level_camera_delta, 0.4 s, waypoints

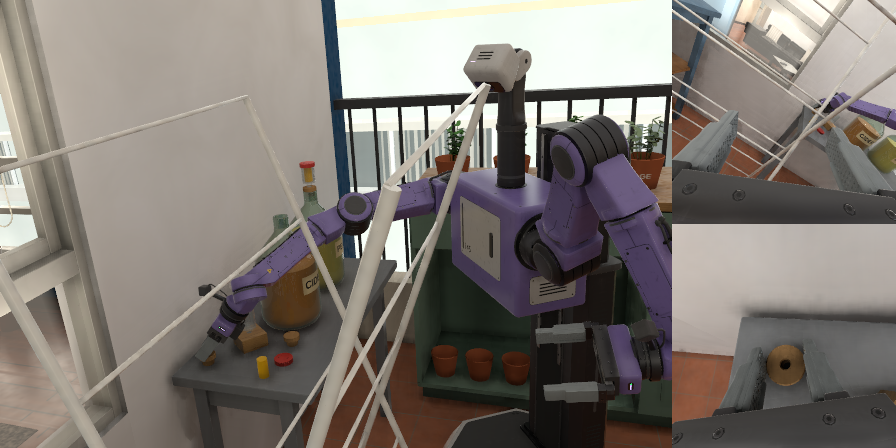R -393 741 1321, -64 77 6, 10 0 100, 41. L 284 526 813, -97 12 22, 16 -39 91, 94. Base. Camera 780, -3 32 95, 100 9 0

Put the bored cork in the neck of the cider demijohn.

R501488501500499500490 L500500500 B500500500
